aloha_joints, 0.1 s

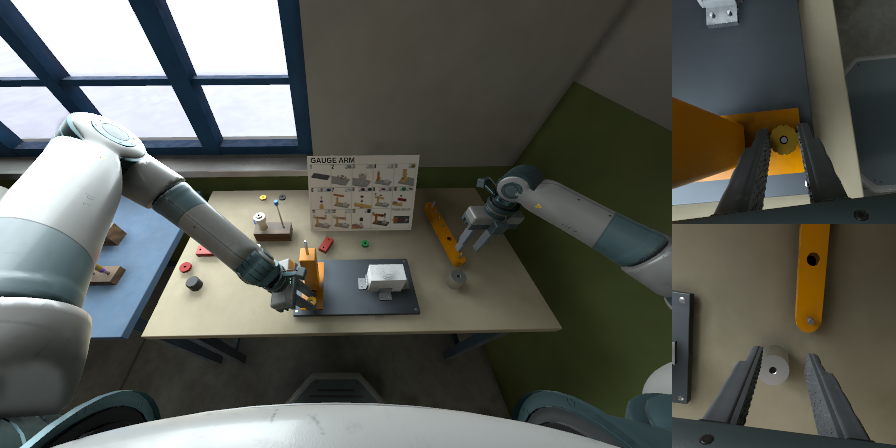R joints 48 62 -54 108 -108 93 38, 533 -421 140, 0 0 -100, 2 -100 0, 46. L joints 93 25 -147 126 24 -27 -128, 399 77 37, 2 -42 -91, -100 -6 0, 30. Torso joints 822. Base. Head 0 50. Camera 134 -2 734, 64 0 -77, 0 -100 0
[1.617, 0.437, -2.561, 2.207, 0.410, -0.475, -2.235, 0.23, 0.830, 1.088, -0.936, 1.883, -1.891, 1.626, 0.661, 0.36, 0.822, 0.000, 0.000, 0.000, 0.001, 0.871]

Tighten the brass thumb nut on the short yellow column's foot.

[1.625, 0.438, -2.564, 2.196, 0.441, -0.441, -2.296, 0.21, 0.830, 1.089, -0.937, 1.884, -1.892, 1.625, 0.662, 0.36, 0.823, 0.000, 0.000, 0.000, 0.000, 0.871]
